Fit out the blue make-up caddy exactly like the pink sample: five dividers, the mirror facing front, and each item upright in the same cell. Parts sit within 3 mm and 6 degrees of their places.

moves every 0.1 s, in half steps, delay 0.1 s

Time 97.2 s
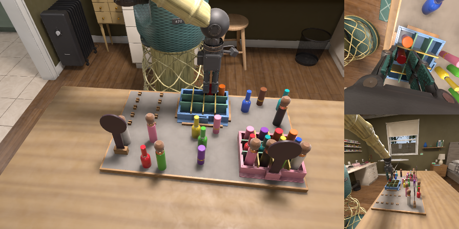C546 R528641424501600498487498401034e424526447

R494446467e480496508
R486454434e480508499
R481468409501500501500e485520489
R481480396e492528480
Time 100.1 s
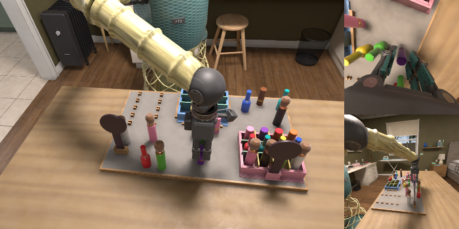C546 R515647356500600500487500401034e428554431

R500500500500500500482
hold
hold
hold
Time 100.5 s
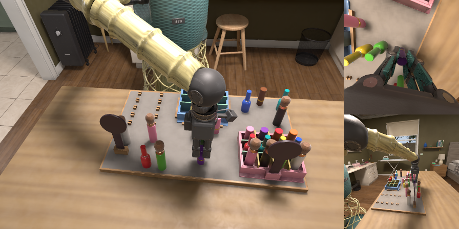C546 R515647356500600500487500401020e428554431

R501496501
R501484501500500500496
R501466501
R500438506
R501414513e489462518
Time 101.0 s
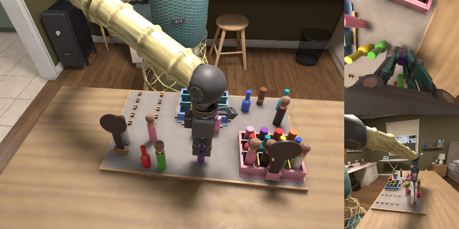C546 R515642356500600500487500401019e428550433

R501396531e483450526
R502396552e477440534
R504414581e469438540
R504442602e461442541
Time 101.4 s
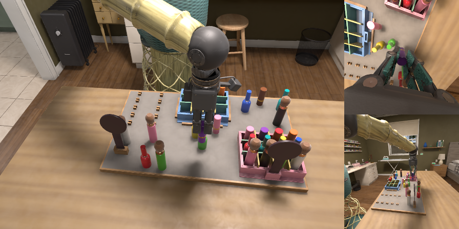C546 R516622362500600499487499401019e424541438

R505474615e462452538
R506500622e463460534
R506520625e468468530
R504530623e473474527
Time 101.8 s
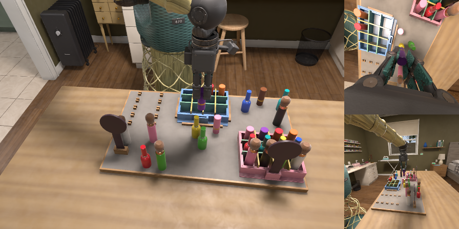C546 R517615390500600498487498401019e414527448

R506536622e481478523
R505540618e486482518
R504546605
R503550586
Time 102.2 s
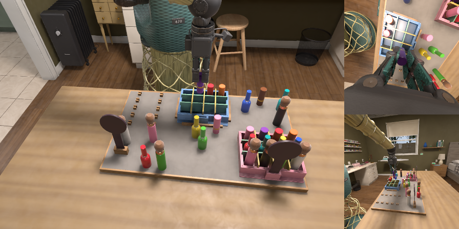C546 R518623416500600498487498401019e411522453

R503544551
R502536520
R500520506
hold
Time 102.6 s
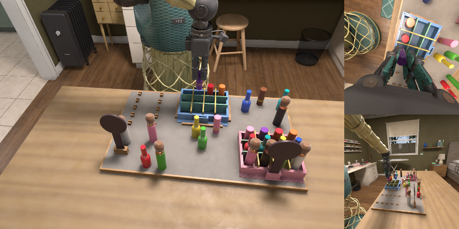C546 R518631425500600499487499401019e413522453

hold
hold
R501514499e499512490
R501528499
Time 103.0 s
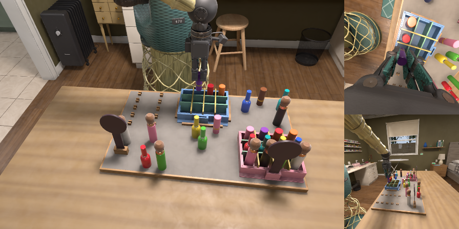C546 R518632426500600499487499401019e413523452

R500546500
R500556500
R501546501
R500528500
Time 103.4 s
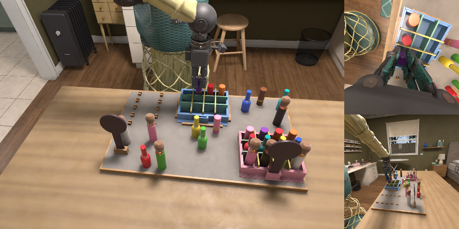C546 R518641426500600500487500401019e415526449

R499512501
Re496506496
hold
hold
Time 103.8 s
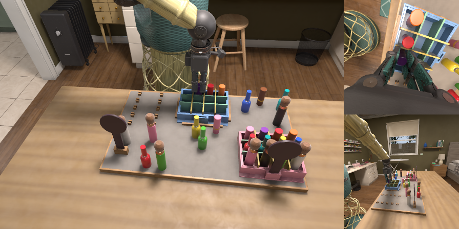C546 R518645426500600499487499401020e416527448

R500502500500500500514
hold
hold
R501500499
